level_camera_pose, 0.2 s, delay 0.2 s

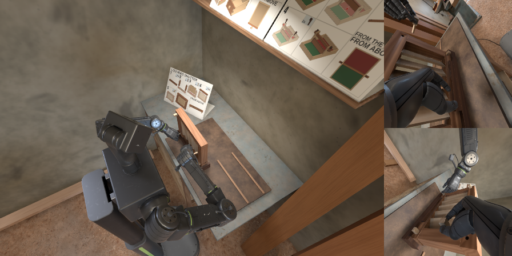R -70 1025 616, 35 91 19, -48 0 88, 3, tips 13 28 104, 13 51 105, 6 37 54, -8 36 48, -18 35 44. L -180 1139 818, 17 94 29, -82 -3 58, 13, tips 12 -21 105, 13 -58 106, 6 -36 62, -8 -34 56, -18 -32 50. Base. Camera 1278, -4 78 62, 100 5 0
R482756404535591519452500588003t500500500i500500500m500500500r500500500l500500500 L455785454517594529418497558013t500500500i500500500m500500500r500500500l500500500 B500500500

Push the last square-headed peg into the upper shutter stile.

R483750408535591519452500588000t501506498i501495499m499500501r500499501l500500501 L455785454517594529418497558014i499500500r500500499l500500499
